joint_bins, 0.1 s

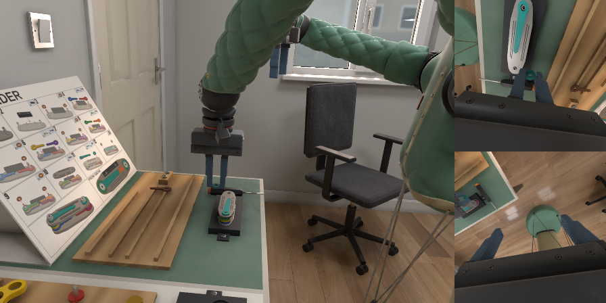R joints 105 22 -79 118 -71 97 -81, 537 84 1115, 0 0 -100, 0 -100 0, 110. L joints -39 128 24 126 103 -57 -22, 607 347 881, 0 0 -100, 97 26 0, 19. Torso joints 565. Base. Camera 359 993 1190, 31 -89 -32, -94 -34 4

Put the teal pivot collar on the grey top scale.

128 128 128 127 129 128 128 255 129 128 127 130 127 129 130 0 126 128 128 128
